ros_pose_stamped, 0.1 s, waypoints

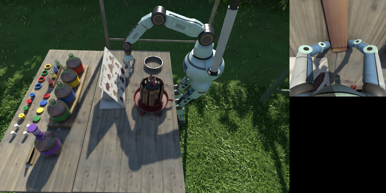R 570 -53 15, -3 -1 -100, -92 39 2, 104, tips 0 -31 146, 33 19 147, -96 55 128. Base. Camera 415 1180 1165, 0 -61 -79, -100 -3 3
pose: {position: {x: 0.5697, y: -0.0528, z: 0.0149}, orientation: {x: 0.552, y: -0.834, z: -0.005, w: 0.014}}
gripper: {position: 0.1043}
thumb: {thumb_x: 0.0000, thumb_y: -0.0308, thumb_z: 0.1457}
index: {index_x: 0.0333, index_y: 0.0192, index_z: 0.1474}
middle: {middle_x: -0.0963, middle_y: 0.0555, middle_z: 0.1279}
base: {forward: 0.0000, left: 0.0000, turn_left: 0.000}

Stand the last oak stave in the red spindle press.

pose: {position: {x: 0.5697, y: -0.0528, z: 0.0149}, orientation: {x: 0.550, y: -0.835, z: -0.009, w: 0.017}}
gripper: {position: 0.0971}
thumb: {thumb_x: 0.0000, thumb_y: -0.0319, thumb_z: 0.1469}
index: {index_x: 0.0231, index_y: 0.0133, index_z: 0.1471}
middle: {middle_x: -0.0974, middle_y: 0.0560, middle_z: 0.1266}
base: {forward: -0.0001, left: 0.0001, turn_left: 0.000}
